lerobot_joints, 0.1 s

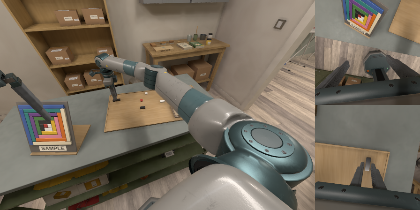R joints 80 18 -74 46 -105 92 -35, 803 -227 907, -1 0 -100, 87 -49 -1, 23. L joints 115 33 -86 113 -64 97 -98, 494 125 1183, 0 0 -100, 0 -100 0, 128. Torso joints 711. Base. Head -40 44. Camera 121 -51 1440, 55 -46 -69, -64 -77 0
{"right_j1.pos": 80.2, "right_j2.pos": 18.5, "right_j3.pos": -74.3, "right_j4.pos": 45.7, "right_j5.pos": -105.4, "right_j6.pos": 92.5, "right_j7.pos": -34.7, "right_grip.pos": 18, "left_j1.pos": 114.9, "left_j2.pos": 33.4, "left_j3.pos": -86.5, "left_j4.pos": 112.6, "left_j5.pos": -64.1, "left_j6.pos": 97.5, "left_j7.pos": -98.4, "left_grip.pos": 100, "t1.pos": 711.1, "forward.pos": 0.0, "left.pos": 0.0, "turn_left.pos": 0.0, "pan.pos": -39.6, "tilt.pos": 43.8}

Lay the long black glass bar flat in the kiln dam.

{"right_j1.pos": 79.9, "right_j2.pos": 18.3, "right_j3.pos": -74.5, "right_j4.pos": 45.7, "right_j5.pos": -105.7, "right_j6.pos": 91.7, "right_j7.pos": -35.8, "right_grip.pos": 18, "left_j1.pos": 114.9, "left_j2.pos": 33.5, "left_j3.pos": -86.5, "left_j4.pos": 112.6, "left_j5.pos": -64.1, "left_j6.pos": 97.5, "left_j7.pos": -98.4, "left_grip.pos": 100, "t1.pos": 711.1, "forward.pos": 0.0, "left.pos": 0.0, "turn_left.pos": 0.0, "pan.pos": -39.6, "tilt.pos": 43.8}
